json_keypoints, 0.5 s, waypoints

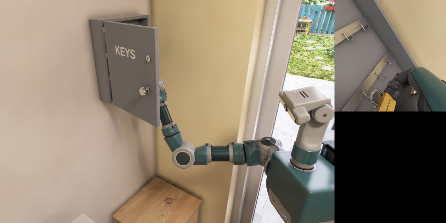R 587 -590 1359, 76 -57 -33, -59 -80 2, 35, tips 14 22 124, 24 72 125, 6 72 125, -10 43 56, -22 42 51. Camera 584 543 1761, -14 -88 -45, -99 15 0
{"arm": {"points": [496.5, -522.2, 1398.4, 603.5, -568.2, 1358.6, 571.1, -612.2, 1359.8], "thumb": [14.5, 21.9, 124.1], "index": [23.8, 71.5, 125.3], "middle": [5.9, 71.6, 125.1], "ring": [-10.1, 43.1, 55.9], "little": [-22.2, 41.7, 51.0]}}

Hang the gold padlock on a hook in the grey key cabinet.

{"arm": {"points": [511.5, -537.4, 1394.6, 614.3, -589.2, 1355.2, 590.6, -621.4, 1356.1], "thumb": [16.9, 43.7, 118.4], "index": [22.8, 61.5, 123.1], "middle": [6.1, 61.0, 122.2], "ring": [-10.2, 43.2, 55.8], "little": [-21.8, 41.8, 51.0]}}
